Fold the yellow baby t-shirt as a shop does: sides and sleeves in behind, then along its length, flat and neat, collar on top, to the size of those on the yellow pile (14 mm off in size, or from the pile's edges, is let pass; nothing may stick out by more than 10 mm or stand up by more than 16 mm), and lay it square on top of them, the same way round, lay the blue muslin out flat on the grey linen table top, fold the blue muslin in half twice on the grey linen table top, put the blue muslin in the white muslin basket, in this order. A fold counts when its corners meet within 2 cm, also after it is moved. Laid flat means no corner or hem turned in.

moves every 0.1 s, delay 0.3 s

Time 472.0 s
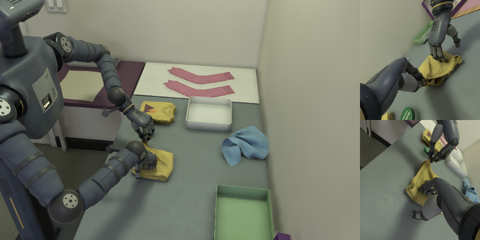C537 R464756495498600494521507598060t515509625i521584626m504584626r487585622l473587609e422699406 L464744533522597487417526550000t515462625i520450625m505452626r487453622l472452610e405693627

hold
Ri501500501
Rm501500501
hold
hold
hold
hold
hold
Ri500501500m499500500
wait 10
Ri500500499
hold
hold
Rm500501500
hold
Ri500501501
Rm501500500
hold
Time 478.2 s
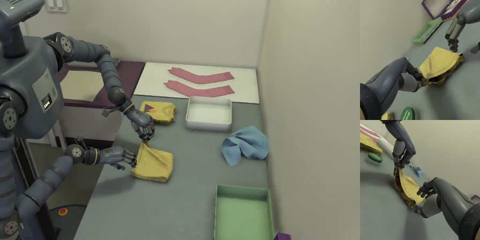C537 R449747497547587516582451528030t515525624i521569625m504570625r487570622l472572609e366728413 L464744533522597487417526550000t515462625i520450625m505452626r487453622l472452610e405693627

R500500500
hold
hold
hold
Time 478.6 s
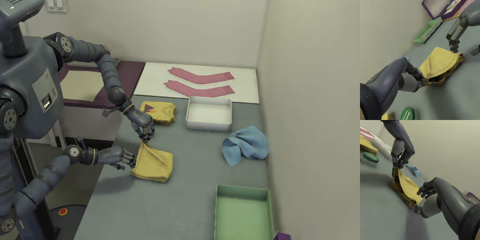C537 R449748498551585514582447523030t515525624i521569625m504570625r487570622l472572609e362729416 L464744533522597487417526550000t515462625i520450625m505452626r487453622l472452610e405693627

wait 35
R501500500500500502500
R503500500499500505500
R506499501498499508500
R508499501497499510500
R509499501496499512500
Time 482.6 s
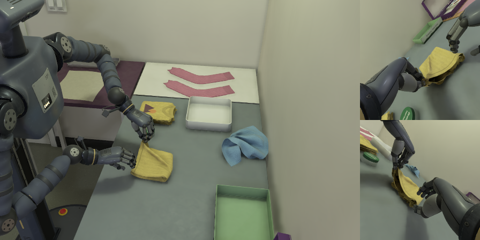C537 R449748498550586514582448523030t515525624i521569625m504570625r487570622l472572609e363729416 L464744533522597487417526550000t515462625i520450625m505452626r487453622l472452610e405693627

R508499501496499514500
R508499502496499515500
R507499502496499515500
R506500501496499514500
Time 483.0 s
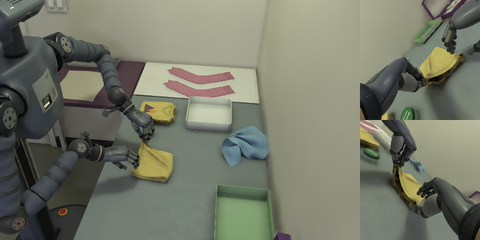C537 R452748498537592511589462526030t515525624i521569625m504570625r487570622l472572609e371730418 L464744533522597487417526550000t515462625i520450625m505452626r487453622l472452610e405693627

R505501501496499512500
R504504501497499509500
R503507501498500506500
R502510501498500505500
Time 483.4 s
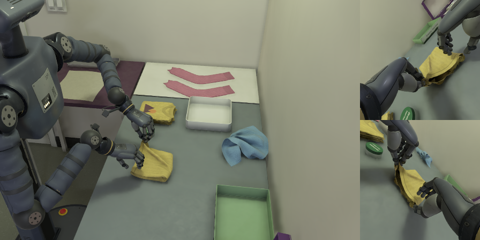C537 R454748499515599505594484529030t515525624i521569625m504570625r487570622l472572609e383730424 L464744533522597487417526550000t515462625i520450625m505452626r487453622l472452610e405693627

R501510501499500505500
R501509500e505499500
R501506500499500502500e504499499
R500503500
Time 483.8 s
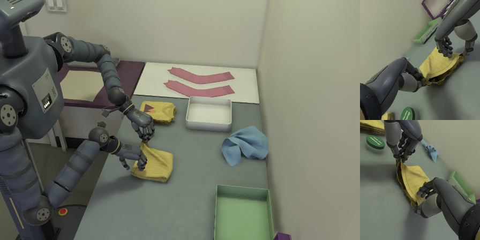C537 R455751499504600501595496531030t515525624i521569625m504570625r487570622l472572609e388730427 L464744533522597487417526550000t515462625i520450625m505452626r487453622l472452610e405693626

hold
hold
Rr500499500l500499500
Rt500504500i500496500m500496500r500495500l500495500
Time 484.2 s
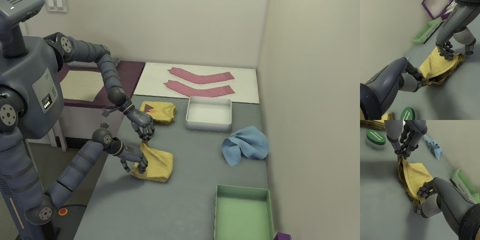C537 R455754499500600500595500531030t515525624i521569625m504570625r487570622l472572609e389730427 L464744533522597487417526550000t515462625i520450625m505452626r487453622l472452610e405693627

hold
Ri500496500m500495500r500495500l500495500
Rt500503500i500496500m500495500r500495500l500495500
Rt500503500i500496500m500495500r500495500l500495500
Ri500496500m500495500r500495500l500494500
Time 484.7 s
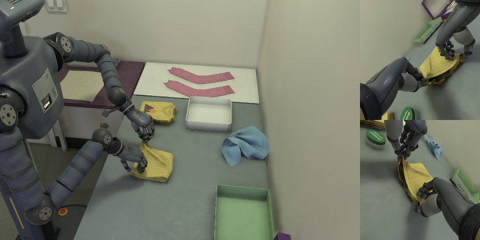C537 R455754499500600500595500531023t515528624i521566625m504566625r487565622l472567609e389730427 L464744533522597487417526550000t515462625i520450625m505452626r487453622l472452610e405693627

Rt500503500i500496500m500495500r500495500l500495500
Rt500503500i500496500m500495500r500495500l500494500
Rt500504500i500496500m500495500r500494500l500494500
Rt500504500i500495500m500495500r500494500l501494500
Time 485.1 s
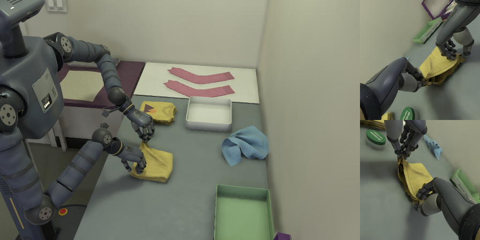C537 R455754499500600500595500531015t515531624i521561625m504560625r487559622l472561609e389730427 L464744533522597487417526550000t515462625i520450625m505452626r487453622l472452610e405693627

Rt500504500i500495500m500495500r500494500l501494500
Rt500504500i500495500m500495500r500494500l501494500
Rt500504500i500495500m500494500
Rt500505500i500494499m500494499
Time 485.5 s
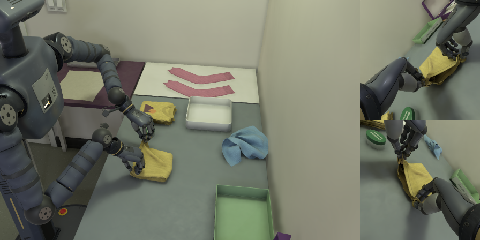C537 R455754499500600500595500531005t515535624i521556625m504555626r487552622l472554609e389730427 L464744533522597487417526550000t515462625i520450625m505452626r487453622l472452610e405693627

Rt500506500i500493499
Rt500507499
Rt500508499
Rt500510497i499495498m500497499
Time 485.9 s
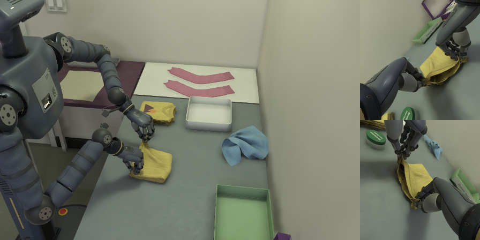C537 R455754499500600500595500531000t515537625i521552626m504549626r487547622l473549609e389730427 L464744533522597487417526550000t515462625i520450625m505452626r487453622l472452610e405693627

Rt501518494i498491497m501495498
Rt502525490i498487495m501493497
hold
Rt503525490
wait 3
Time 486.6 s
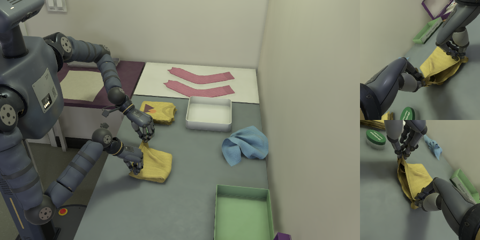C537 R455754499500600500595500531000t515539625i522550626m504547626r487547622l473548609e389730427 L464744533522597487417526550000t515462625i520450625m505452626r487453622l472452610e405693627

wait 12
R500499500
R501498499 L500499500501501501500
R501497499500499499500 L500498499
R501496499 L501498499501501501500
R502494499500498499500 L502498498502501502500
R503493498500498498500 L502497498503501502500
R503493498500498498500 L503497498503502503500
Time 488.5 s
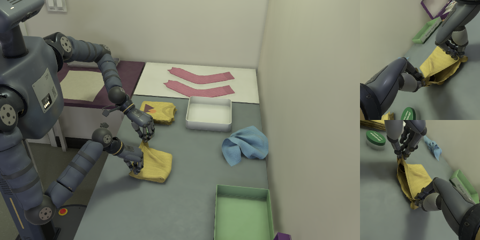C537 R455753499501600500595499532000t515539625i522550626m504547626r487547622l473548609e389730427 L464744532521597488417525551000t515462625i520450625m505452626r487453622l472452610e406692626

R503492498500498498500 L503497498503502503500
R505490497500497498500 L505496498503502503500
R507489497499497498500 L506494497504502504500
R508488497499497497500 L507494497504503504500
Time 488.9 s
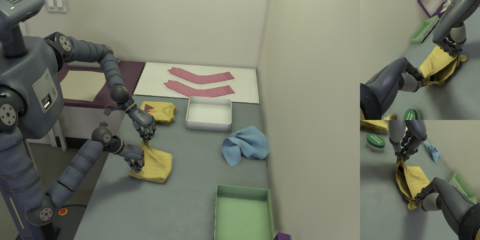C537 R457750498503600500594497534000t515539625i522550626m504547626r487547622l473548609e391729426 L465743532517598491418519554000t515462625i520450625m505452626r487453622l472452610e409692625

R509488498500497497500 L508494497504503504500
R510488497 L508493497503502504500
R511487497500498500500 L509492497502501503500
R513487497500499501500 L510490497501501502500
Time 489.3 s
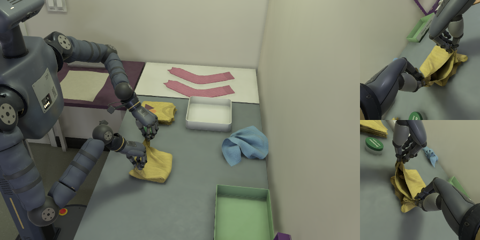C537 R460745497507600499592494539000t515539625i522550626m504547626r487547622l473548609e394728424 L468741531511599496419511558000t515462625i520450625m505452626r487453622l472452610e414691623

R515486497500500502500 L511490497501500502500
R517485497500500502500 L513489497500500502500
R518485497500500502500 L515488497500500502500e513493495
R519486497500500502500 L516489497500500502500
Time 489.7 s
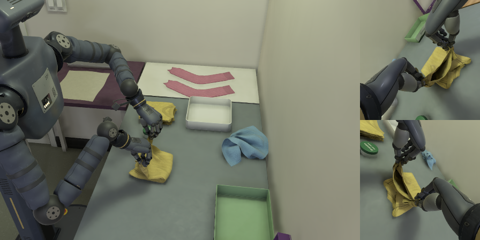C537 R465739496507600499591494540000t515539625i522550626m504547626r487547622l473548609e399726424 L472737530507600499420506559000t515462625i520450625m505452626r487453622l472452610e419690621

R520486497501500502500 L516490496500500502500
R521488497501500502500 L517491497501500502500
R520491497500500502500 L517492498501500502500
R519494497500500502500 L517494497500500502500
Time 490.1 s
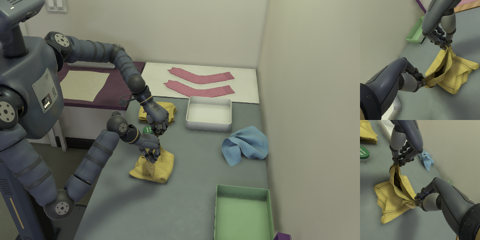C537 R473733495504600500591497540000t515539625i522550626m504547626r487547622l473548609e407722426 L478732528503600499420503559000t515462625i520450625m505452626r487453622l472452610e425688618

R519496498500500502500e514490501 L517496497500500502500
R519498498501500502500e516486496 L517498498500500503500
R519499497501500503500e517484494 L517500498500500503500
R519500497500500504500e515486498 L518500497501500503500
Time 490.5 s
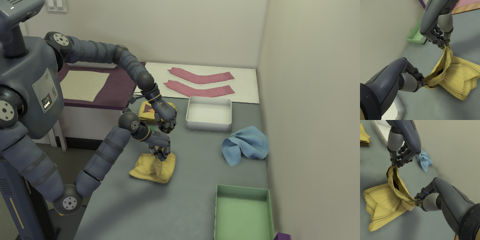C537 R482729493500600500591500541000t515539625i522550626m504547626r487547622l473548609e414719428 L486729527500600500419500559000t515462625i520450625m505452626r487453622l472452610e430687615

R519500498500500504500 L519500498501500503500
R518500498501500503500 L519500498500500504500
R518500498501500503500 L519500498500500504500
R518499498500500503500 L519499498500500503500
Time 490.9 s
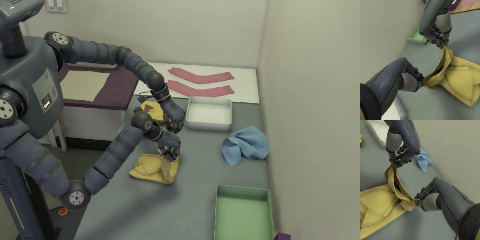C537 R490729492495600501591505541000t515539625i522550626m504547626r487547622l473548609e421712427 L494729526495600501420496559000t515462625i520450625m505452626r487453622l472452610e435686610

R517499498500500504500 L518500498501500503500
R517500498501500504500 L517500498501500504500
R516501498501500503500 L515501498500500504500
R515503498500500503500i497487494 L515503498500500503500
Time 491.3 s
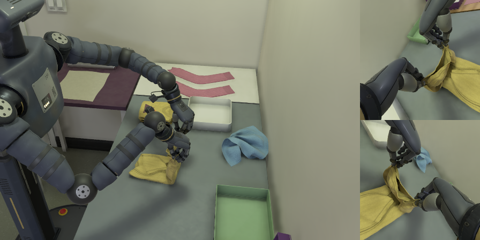C537 R498729492489599501591509541000t515539625i522550626m504547626r487547622l473548609e426708430 L502729525489599501420491559000t515462625i520450625m505452626r487453622l472452610e440685605

R514505498500500503500 L514505499501500503500
R513508499501500503500 L513507498501500503500
R512509499501501503500 L512509498500499503500
R510509498500501503500m501493496 L510510499500500503500
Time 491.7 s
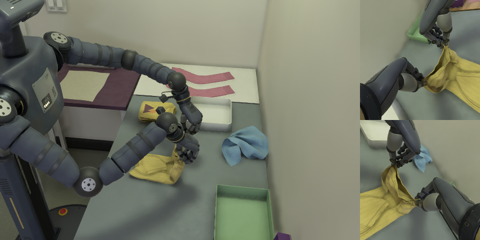C537 R505730491483599502590514541000t514540625i520551626m504548626r487547622l473548609e430704433 L509730525483599501421486559000t515462625i520450625m505452626r487453622l472452610e444685599

R508509499500500503500 L508509499501500503500
R507509499500500502500 L507508499
R506508499500500502500 L506508499500500502500
R505506499 L505507500500500502500
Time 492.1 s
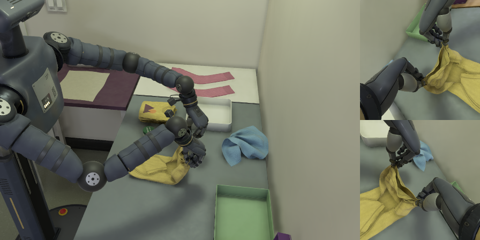C537 R510734490478598503590519540000t513540625i518552626m504548626r487547622l473548609e433701437 L514734524478598502422481559000t515462625i520450625m505452626r487453622l472452610e447685593

R504505500500500501500 L504505500
R503504500 L503504500500500501500
hold
R501501500500500500500 L501501499
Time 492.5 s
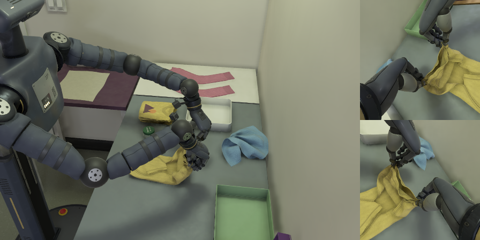C537 R513737490475597503589521541000t513540625i518552626m504548626r487547622l473548609e435699439 L516737524475597502422479559000t515462625i520450625m505452626r487453622l472452610e449686589

R500500500
hold
hold
hold
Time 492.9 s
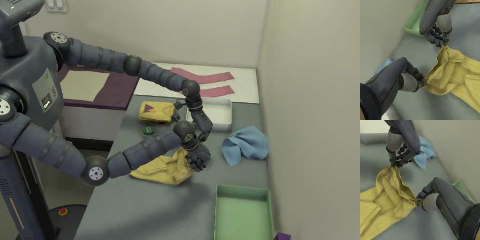C537 R513738490475597503589522540000t513540625i518552626m504548626r487547622l473548609e435698440 L517738524474597502422478559000t515462625i520450625m505452626r487453622l472452610e449686587

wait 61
R501501499 L501501500
R503503499 L503502500
R505505499500500499500 L505505500500500499500
R507507499 L507507500500500498500
R508509499500500498500 L508509500500500498500
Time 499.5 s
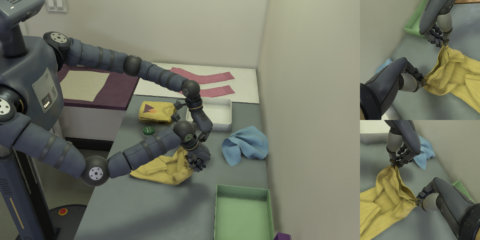C537 R513738490475597503589522540000t513540625i518552626m504548626r487547622l473548609e435698440 L517738524474597502422478559000t515462625i520450625m505452626r487453622l472452610e449686587

R509509499500500497500 L509510500500500498500
R509511498 L510510499500500497500
R509511498499500498500 L510510499
R509510499499499497500 L509510499500500498500
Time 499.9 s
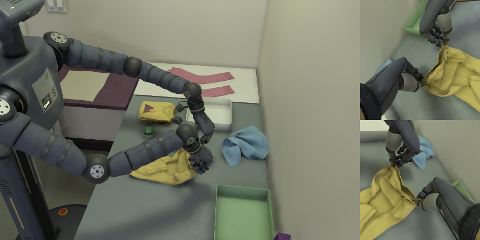C537 R517741490476597503589520541000t513540625i518552626m504548626r487547622l473548609e436698442 L520741524476597502422480559000t515462625i520450625m505452626r487453622l472452610e449687585

R509510500500499497500 L509510499500500497500
R509510499500500497500 L509511500500500496500
R509510499500501496500e503497501 L508511499500500496500
R509511499499500496500e503495499 L508510499500500496500
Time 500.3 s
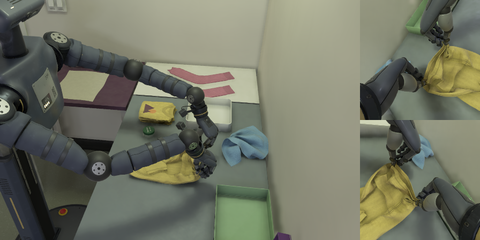C537 R521746489480598502590518541000t513540625i518552626m504548626r487547622l473548609e437697444 L525746523479598502421482559000t515462625i520450625m505452626r487453622l472452610e450688581

R508511498499500496500e504494500 L509511499499500496500
R507510499500500497500e503495502 L508510499499500497500
R506509499500500497500e502497503 L506508499500499497500
R504506500e502498502 L504506500
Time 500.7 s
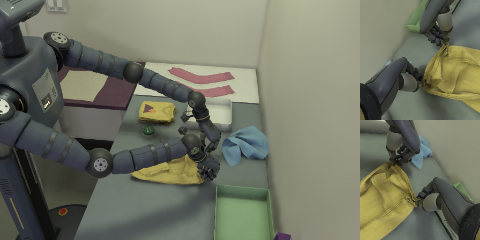C537 R525751488485599501590513541000t513540625i518552626m504548626r487547622l473548609e438695445 L529751523485599502420487559000t515462625i520450625m505452626r487453622l472452610e450690578

R503503500500500498500e503497500 L502504500500500499500
Re501499500 L501502499
hold
hold
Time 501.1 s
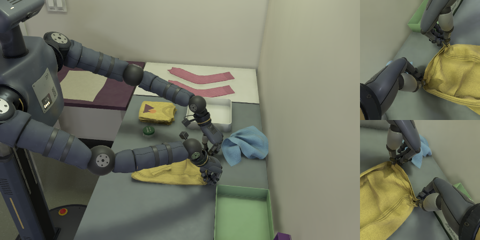C537 R528755488489599501591510541000t513540625i518552626m504548626r487547622l473548609e439693446 L532755523489599502420490559000t515462625i520450625m505452626r487453622l472452610e450691576

R500500500
hold
hold
hold
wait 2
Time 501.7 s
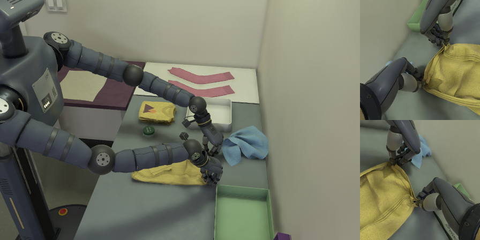C537 R528755488490599501591509541000t513540625i518552626m504548626r487547622l473548609e439692446 L532755523489599501420490559000t515462625i520450625m505452626r487453622l472452610e450691575

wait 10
R501500500t504520492i502487495m501495497r500501500l499502500 Lt503479492i500512495m499505497r500499500l500498500
Rt503507497i502497499m500505499r500508500l498509501 L501500500t502492496i501499500m499495499r500492500l499492501
R502500500t502490499i502512500m500517499r499518500l498522501e503495500 L502500500t501508499i501486501m499483500r500482500l499482501
R502500499t501483500i501518500m500520500r499520500l500521500e504494499 L502499500t500515500i500481501m500479500r500480500l500478500
R502499499t501481500i501518499m500517500r501514500e503495500 L502499500t500518501i500481500m500484500r501487500l501484499
R501499500t500489500i501510499r501508500l502506499e502496501 L502499499t500510501i500490499r501492500
R501499500t500497500i500503500m500503500e502497501 Lt500503500l501498499
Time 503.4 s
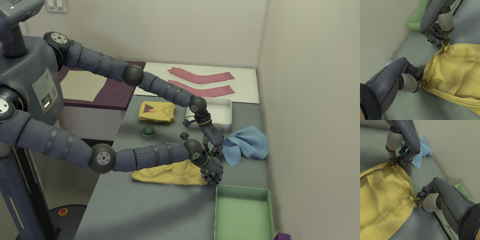C537 R529755488490599501591509541000t514540624i520554626m504554625r487555622l471558611e440691447 L533755523489599501420490559000t515461624i521446626m504446625r487445622l471443610e451691574

R502500499e502496502 L501500500r500498500
R502500500i500499500e503495502 L502500500
hold
L501499499
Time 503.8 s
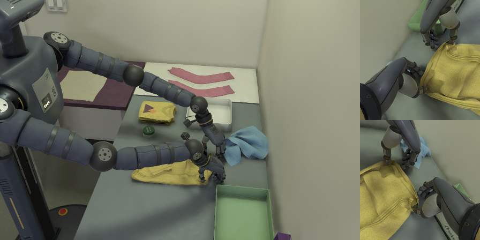C537 R530755488490599501591509541033t515523624i521571625m504571625r488570622l473573610e441689447 L533755522489599501420490559032t515477625i521429625m504430625r488430622l472427609e451690573

R500500499 Li500501500
hold
hold
hold
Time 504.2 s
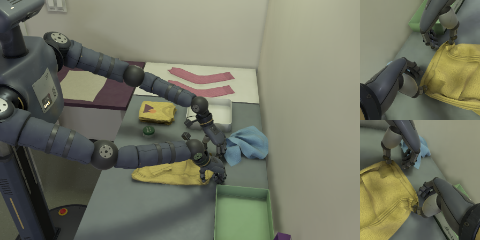C537 R530755488490599501591509541032t515523624i521570625m504571625r488571622l473573610e442688447 L534755522489599501420490559032t515477625i521429625m504430625r488429622l473427609e451690572

hold
R500498500 L500499500
R500497500 L500497500500501499500
R500495500500500499500e501497492 L501495500500501498500
R500494500500499498500e501497489 L501495500499500498500
R500492500500499497500 L501493500499501498500
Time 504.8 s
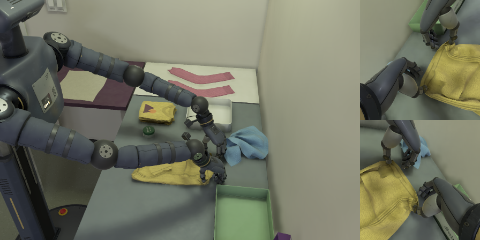C537 R530755488490599501591509541032t515523624i521570625m504571625r488571622l473573610e442688447 L534755522489599501420490559032t515477625i521430625m504430625r488429622l473427609e451690572

R501490500500499497500 L501491501500501497500
R500489500499499497500 L501490501500501496500
R500488500499499497500 L500490501499501496500
R500489500500499496500 L499490501499501497500
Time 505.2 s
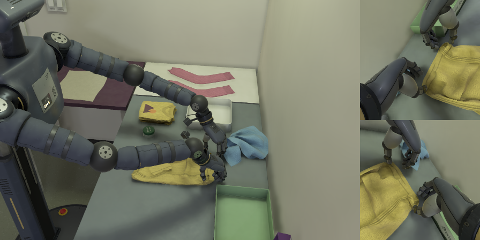C537 R531752488492600501591506542032t515523624i521570625m504571625r488571622l473573610e442687443 L535753522492600501420493560032t515477625i521430625m504430625r488429622l473427609e451690574

R499489500500498496500 L499490501499502497500e499496511
R498491499500495498500 L499491501500506498500
R498491498500491499500 L499491502500510499500
R496491497500488500500 L498491504500512499500
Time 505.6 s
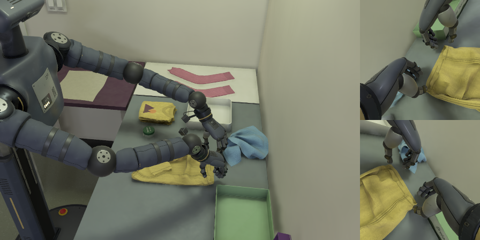C537 R531747488498600500590502543032t515523624i521570625m504571625r488571622l473573610e442687439 L535748523498600500421498561032t515477625i521430625m504430625r488429622l473427609e450690579

R493491496500487500500 L495492506500513500500
R490491494500487500500 L493491508500513500500
R487492492500486500500 L492491509500513500500
R485492490500486500500 L490492510500513500500
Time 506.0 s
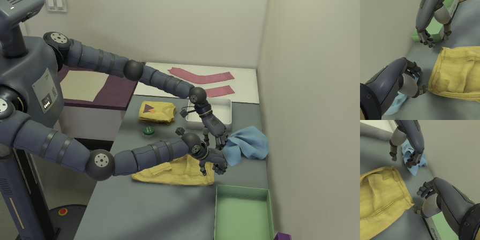C537 R530744487500600500584500554032t515523624i521570625m504571625r488571622l473573610e441687435 L535744524501600500430500571032t515477625i521430625m504430625r488429622l473427609e450688581

R483492489501487501500 L489493512500513500500
R482493488501487501500 L487493514500513501500
R480494488500487500500 L486493514500514501500
R478494487500487500500 L485493516500513500500
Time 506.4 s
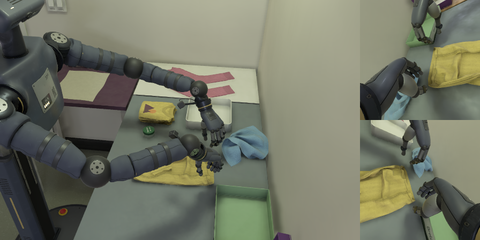C537 R525740484501600499571500570032t515523624i521570625m504571625r488571622l473573610e439687427 L531740528501600500445500584032t515477625i521430625m504430625r488429622l473427609e450687585

R477494485500487501500 L484493516500513500500
R477495485500488501500 L485494516500512501500
R479496487500490500500 L486495515500510501500
R483496489500492500500 L487497513500509500500
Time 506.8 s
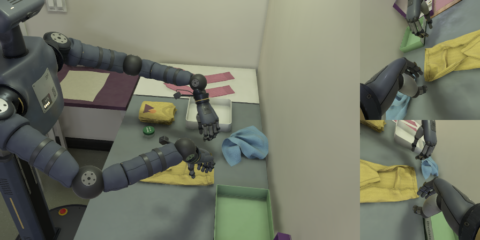C537 R516737478501600500556500583032t515523624i521570625m504571625r488571622l473573610e436689418 L525737534501600500464500593032t515477625i521430625m504430625r488429622l473427609e447686591

R486497491500493501500 L489497511500507500500
R489499494500495501500 L493498508500505501500
R492499496500496501500 L496498505500503501500
L498499502
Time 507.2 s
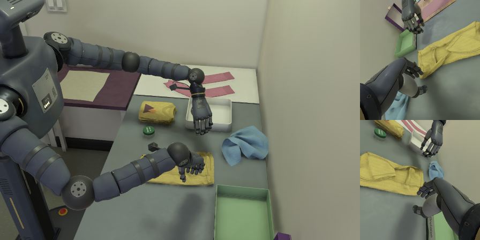C537 R507735472501600500542500591032t515523624i521570625m504571625r488571622l473573610e431690410 L519735541501600500480500598032t515477625i521430625m504430625r488429622l473427609e445686596

hold
R500500500
hold
hold
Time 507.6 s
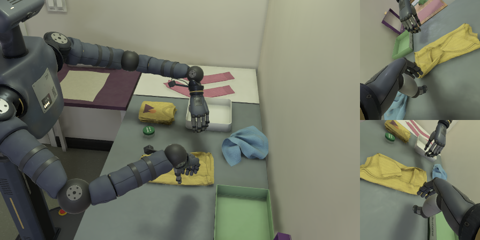C537 R503734470500600500536500593032t515523624i521570625m504571625r488571622l473573610e429690407 L516734543500600500485500599032t515477625i521430625m504430625r488429622l473427609e444686598

R497501502 L499500499
R495501505 L498500498500499499500
R491502509 L497500498500498499500
R488502513499501500500 L497500498500497500500
R485503516 L496500497500497501500
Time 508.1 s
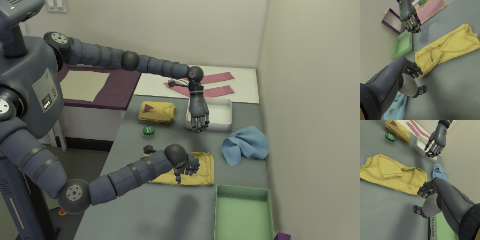C537 R503734471499600500536500593032t515523624i521570625m504571625r488571622l473573610e429690407 L516735543500600500485500599032t515477625i521430625m504430625r488429622l473427609e444686598

R483504518 L495500495499496500500
R480505520499501500500 L494500494499495500500e495499508
R479506522 L493500495500495500500
R479506523499501501500 L493500495500495500500
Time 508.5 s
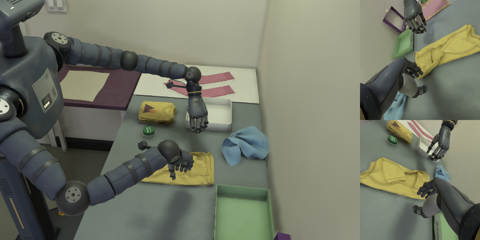C537 R497736477499600499537501593032t515523624i521570625m504571625r488571622l473573610e428692407 L515734541500600500480500598032t515477625i521430625m504430625r488429622l473427609e443686599

R480507522 L494501494500495500500
R481507520499501501500 L494500494500495500500
R482508518 L494500495500494500500
R484508517498500500500 L493501496500494500500
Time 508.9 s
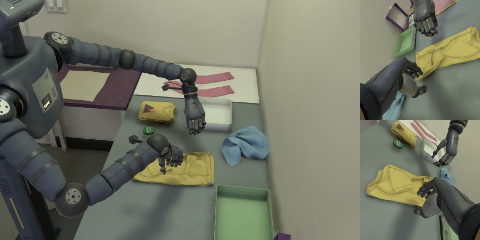C537 R488738486499600497538503592032t515523624i521570625m504571625r488571622l473573610e427695408 L512735539500600500472500596032t515477625i521430625m504430625r488429622l473427609e440687603

R486507515498501500500 L494501495500495500500
R488508513 L494501495500495500500
R489509511499501501500 L494501496500495500500
R491508509 L494501496500495500500
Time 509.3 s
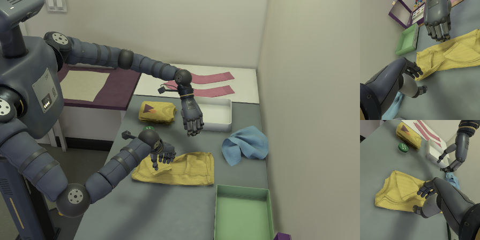C537 R480742494498600495539505592032t515523624i521570625m504571625r488571622l473573610e426698410 L509735537500600500464500593032t515477625i521430625m504430625r488429622l473427609e438687605

R493508508499500500500 L494500496500494500500
R495509506499501500500 L495500496500494500500
R497509504499501501500 L495501497500495500500
R499509502 L495501497500496500500
